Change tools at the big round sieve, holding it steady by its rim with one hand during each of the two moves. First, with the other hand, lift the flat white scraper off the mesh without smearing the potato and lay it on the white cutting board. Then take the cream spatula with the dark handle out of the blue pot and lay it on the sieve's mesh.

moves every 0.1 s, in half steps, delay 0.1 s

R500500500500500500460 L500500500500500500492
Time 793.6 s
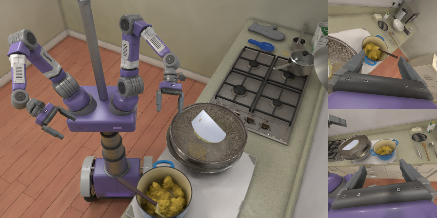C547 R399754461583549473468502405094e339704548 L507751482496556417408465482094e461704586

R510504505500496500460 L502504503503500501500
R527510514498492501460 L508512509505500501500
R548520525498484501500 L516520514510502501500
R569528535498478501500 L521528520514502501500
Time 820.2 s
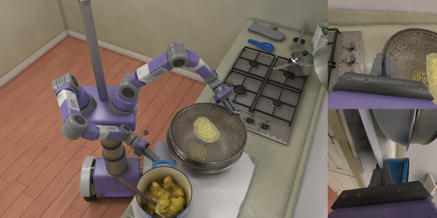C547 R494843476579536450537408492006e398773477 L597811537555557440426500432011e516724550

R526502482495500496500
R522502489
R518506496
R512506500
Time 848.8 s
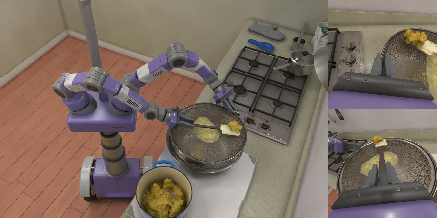C547 R540800505592539497496501400025e426734516 L597811537556557440427500432011e516724550

R503534505
R502532503499500494500
R501534502500500496500
R500530500
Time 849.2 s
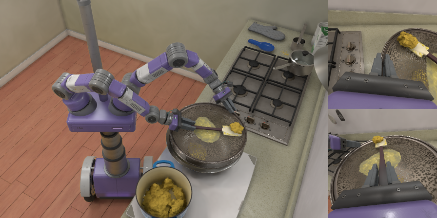C547 R541807506594535496496501400025e430739516 L597811537556557440427500432011e516725550

R499518498
hold
hold
hold
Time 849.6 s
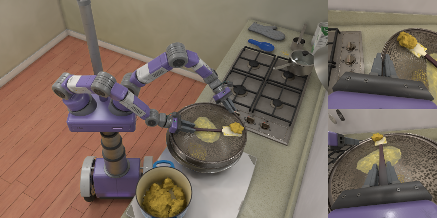C547 R541810506594534497496501400025e430741516 L597811537556557440427500432011e516725550

hold
hold
R500500500499500503521
hold
hold
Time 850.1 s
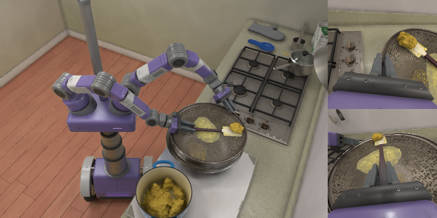C547 R541810506594534497496501400025e430740516 L597811537556557440427500432011e516725550

hold
hold
hold
hold
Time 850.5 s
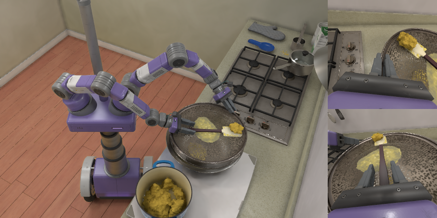C547 R541810506594535497496501400046e430740516 L597811537556557440427500432011e516725550

hold
hold
hold
R496486500 L500500500500502500533
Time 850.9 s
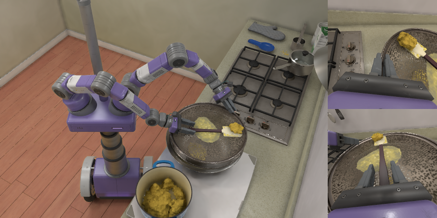C547 R541810506594535497496501400046e430740516 L597811537556557440427500432011e516725550

R489474502
R484470500
R479470501
R468464501
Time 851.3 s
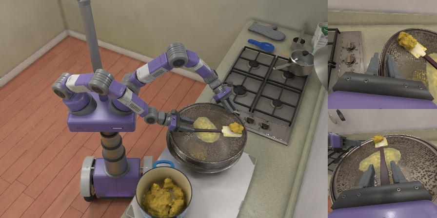C547 R539806506594535497496501400046e428736516 L597811537556557440426500432031e516725550

R456460501 L500498500
R461466501 L498484501
R472476501 L497470502
R487488501 L493464507
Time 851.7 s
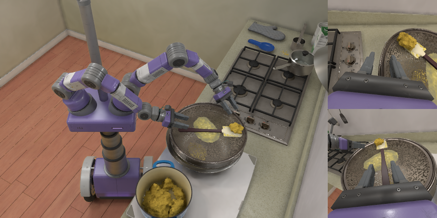C547 R530798506594535497496501400046e420727517 L597809537555557440426500433044e515723550

R496496500 L488462515
L478458525
L470458532
L474466527
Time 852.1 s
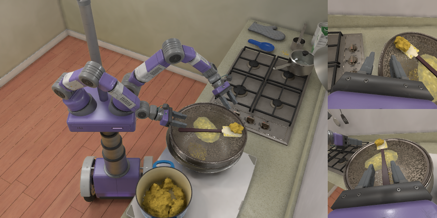C547 R529797506594535497496501400046e419726517 L593801541556557440426501432044e508717553

L483478518
L491492508
hold
hold
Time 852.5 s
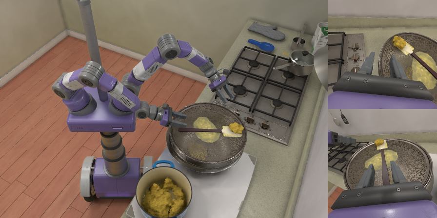C547 R529797506594535497496501400046e419726517 L590797544555557440426500433044e506715553

hold
hold
hold
hold
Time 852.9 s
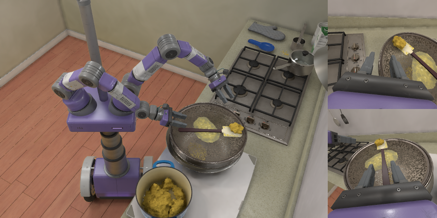C547 R529797506594535497496501400046e419726517 L590797544555557440426500433044e506715553

hold
hold
hold
hold
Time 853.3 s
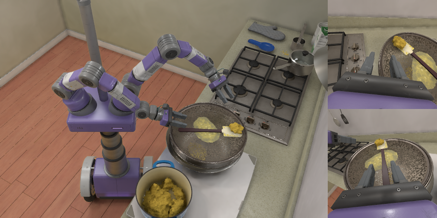C547 R529797506594535497496501400046e419726517 L590797544555557440426500433044e506715553

done
